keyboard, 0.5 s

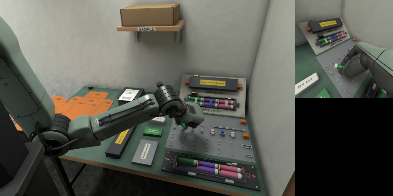R 121 507 635, -16 88 44, 97 7 22, 4, tips 20 39 149, 22 69 150, 8 54 76, -13 52 68. Base. Camera 578, -3 51 86, 100 6 0

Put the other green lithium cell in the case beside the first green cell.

> a6 s55 k1 e35 j3 x4
